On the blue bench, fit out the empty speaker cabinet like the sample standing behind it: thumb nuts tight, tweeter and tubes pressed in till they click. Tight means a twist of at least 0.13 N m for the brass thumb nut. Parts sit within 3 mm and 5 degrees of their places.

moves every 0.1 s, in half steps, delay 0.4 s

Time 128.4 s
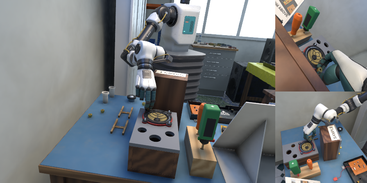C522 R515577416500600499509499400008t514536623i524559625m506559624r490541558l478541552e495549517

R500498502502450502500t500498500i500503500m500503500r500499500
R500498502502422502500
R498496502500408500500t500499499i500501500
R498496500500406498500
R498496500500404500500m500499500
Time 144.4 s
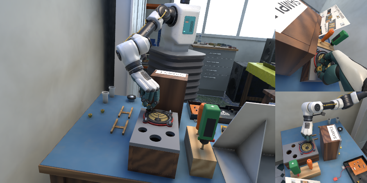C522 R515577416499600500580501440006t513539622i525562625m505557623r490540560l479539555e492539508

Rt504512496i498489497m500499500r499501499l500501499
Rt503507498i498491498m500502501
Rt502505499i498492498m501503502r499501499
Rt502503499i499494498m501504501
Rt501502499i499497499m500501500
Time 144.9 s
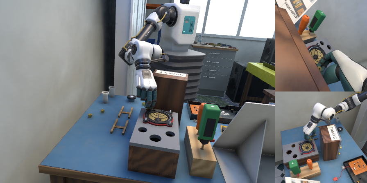C522 R515577416500600500520500402005t515538623i524562626m506555623r490541557l479541552e493547517

R504496501500496500500t500501500i500501500m500499500
R502496502502472502500t500499500i500503500m499501500
R502496502502440502500t500497500i500505500m500504500
R502496502502414500500
R502496502500404498500i500502500
R500496500500402498500i500499500
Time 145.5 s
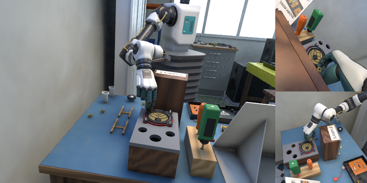C522 R515577416500600499519499402010t514535624i524563626m506557624r490542556l478542551e493547517

R502496500500406500500
R502496502500412500500i500499500
R502496502500416500500
R503496504500436498500
R503496504500464500500
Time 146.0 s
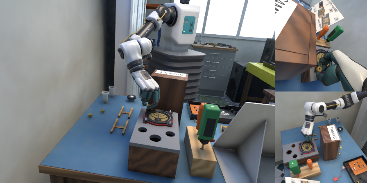C522 R515577416500600500578501438016t514532624i524566626m505561624r490542556l478542551e491539509

R499496506r500499501
Rt500499500r500499502l500499501
Rm500501500
R501496504r500500502l500500501
Ri500497500m501502501r500499504l501499503
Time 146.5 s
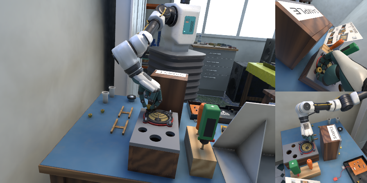C522 R516577415500600500599500484016t514532624i524566626m506561624r490542556l478542551e505531494

Rt501504500i499495499m501499500r500499508l501498507
R503496504500502500500t503519494i498488496m500492497r500499505l501498505
R501498504498522500500t505535484i497481492m499483492r500501500l500500501
R499498504498552500500t505535482i497481492m499483492r500500497l501501497
R499496506498576500500t504529486i497484494m500488495r500500497
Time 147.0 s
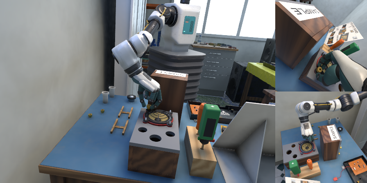C522 R515577416500600500599500483017t514531624i524564626m506563625r490541560l478541554e505531494

R501494506500586500500t505525489i497483494m500491496r500500497l501501498
R503494506500592500500i497483494m500490495l500500498
R505496505500596498500t506523489i497484494r500501497l500500498
R507496505498598500500t505520491i497486495m500492496l500500498
R507494503498596500500t505515494i497489496m500494497r500501497l500501498
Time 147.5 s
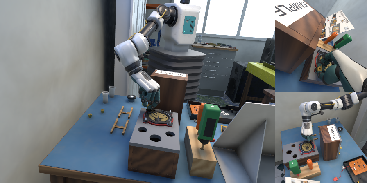C522 R515578416499600500587501451006t513539622i524562625m506558624r490540561l479540555e497537503

R506494501498572500500t504512496i498490497m500496498
R504494501498540500500t504510497i498491498m500497499r500501498
Rt504509497r500501499l500501499
R502494502500502500500i498492497m500498499r500502499
Rt504508497
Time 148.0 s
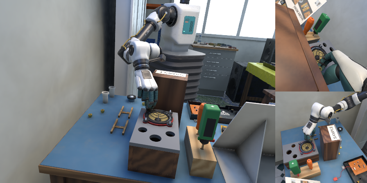C522 R515578416500600500528500404007t514538623i524562625m506558624r490541557l478541552e491545516

Ri498493497m500498499
Rt503505498i499495498m500499499
R502496502500498500500t500502500i500499500m500499500r500499500
R502496502500486500500t500499500i500502500m500502500
R502496502500454500500t500498500i500503500m500503500
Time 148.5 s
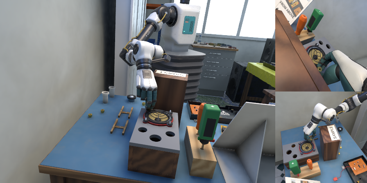C522 R516577416500600500518500402009t514536623i524561625m506559624r490543556l478542551e493548517

R500496502500424500500
R500496500500406500500
R498496500500404500500
R500496500500404500500
R500496500500408500500t500499500r500500501l500499501
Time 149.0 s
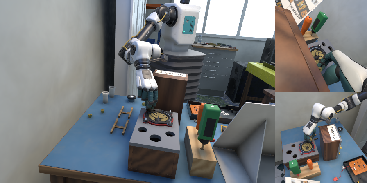C522 R516577416500600500536500407013t514534623i524564625m506561624r490542556l478542551e492546516

R502496502500414500500
R502496502500426500500
R503496504500454500500
hold
R499496506t500499501m500501501r500499502l501500501
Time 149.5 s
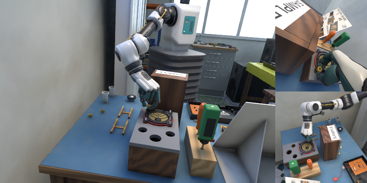C522 R515577415500600500591500458015t514533623i524565625m506562624r490542556l478542551e496537504

R499494506498500500500t501498501i500499500l501498503
Rt501498501m500501501r500498506l501498505
Rm500501500r500500504l500500504
Rt501501500i500499500m500498500r500499507l500500505
R503498504500502500500t500503500i500496500m500496500
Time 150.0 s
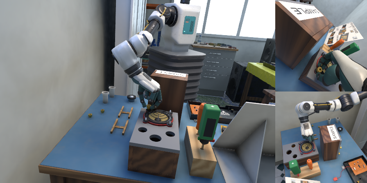C522 R515577416500600500599500483016t514532624i524565625m506563625r490542558l478541552e505531494

R503498504500504500500
R501498504500526502500t501505499i499498500m500498499
R499496504500554502500t502517494i498493497m500494496r500500497l501500498
R499496504500576500500t503523491i498490496m500491495
R501496506498588500500i498488495m500490495l501500497
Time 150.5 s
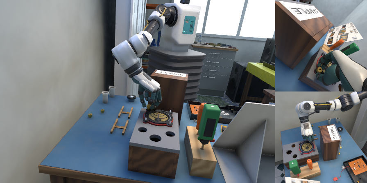C522 R516577415500600500599500483014t515533624i524562625m506561625r490540566l478539559e505531495

R503494506498594500500t503524489i498486494m499488494r500500497l501500498
R505494505498596500500t502520491i498487495m499490495l500500498
R505494503498598498500t502522490i498487495m499489495r500500497l500500498
R504494501498596498500r500500497l500500498
R504492501498570498500
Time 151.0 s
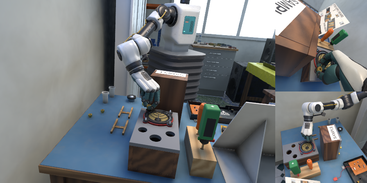C522 R515578416499600501578501437008t515537623i524562625m506560624r491540563l479539557e494538506

Rt502520491i497488496m500491496r499500497l500501498
R502494500500508500500
Rt502518492i497490496m500492496r500501498l500501498
Rt502518493i498490497
Rt501511496i499494498m500496498
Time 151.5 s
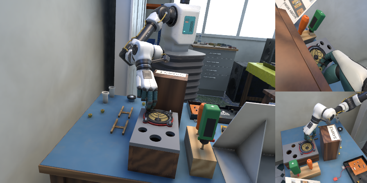C522 R516578416500600500520500402007t515538623i524561624m505559624r491540559l479540554e493547517

R500494502500498500500t500502500i500499500m500499500r500499500l500500501
R500494502500484500500t500499500i500502500m500502500r499499501
R500494502500452502500t500498500i500502500m500502500
R500496502500422502500
R500496500500406500500
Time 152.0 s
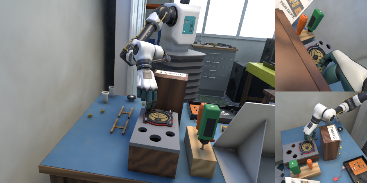C522 R516578416500600500519500402009t515536623i524561625m506559624r491541557l479541552e493548517

R498498500502402500500
R500496500502404500500
R502496502500410500500i500499500
R502496502500416498500
R503496504500428498500i500498499
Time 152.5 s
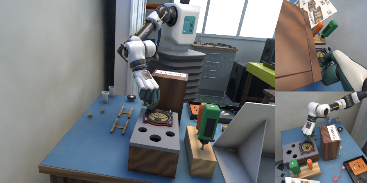C522 R515577416499600500564501423013t515534623i524563625m506561624r490540558l478541553e490542513

R503494504500456500500
hold
hold
Rt500501499
R501496504t500501501i500500501m501502501r500500506l501498506
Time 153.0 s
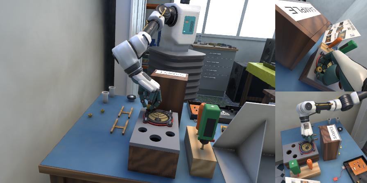C522 R515578415501600500598500480013t515534623i524563625m506561624r490540558l478541553e503533496

Rt500499501i499503501r500501508l501498507
R501496504500506500500t501511497i499497499m500496498r500501506l501499505
R501496504498528500500t503526490i498488496m499487495r500501499l500501499
R499496506498558500500t504531485i498484494m499484493l501500497
R502496508498578500500m500488495l501500497
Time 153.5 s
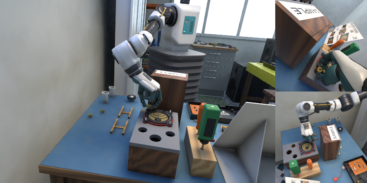C522 R515577415500600500599500484014t515534624i524563625m506562625r490539561l479539556e505531494

R503496507500588500500t504528486i497484494m500489495r500500497l501501498
R505496507500592498500t505528486i497482494m500488495l500500498
R507496507500596498500t507529485i496481493m499487494r500500497l500500498
R507496505500598498500t507526488i497483494m499488495r500501497l500500498
R509496502500594500500t507521491i497487496m499491496l500501498
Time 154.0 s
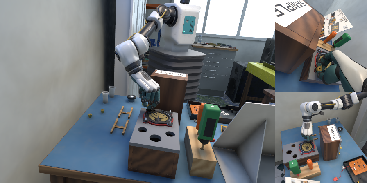C522 R515578415499600500585501448006t514539622i524562624m506558623r490540562l479539556e496537504

R507494503500566500500t507516494i498490497m500495498r500501498l500501498
Rt507512496i497492498m501498499r500501498l500501498
Rt506508498i498494498m501500500
R502496500t505506498i499495498m501501500r500501499l500501499
Rt504504499m500502501r500501499
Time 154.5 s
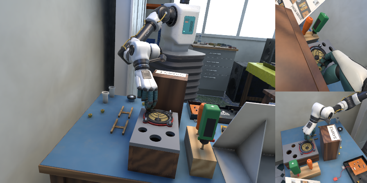C522 R515577416500600500526500403005t512539623i525561625m505556623r490541558l478540553e491545516

Rt502503499i499497499m500501500
R502496500500498502500t500501500i499500500m500499500r500499500
R502496500500480502500t500499500i500502501m500501500l500499500
R502498500500448500500t500497500i500504500m500503500
R500498500500418500500i500503500
R500496500500404500500i500501500
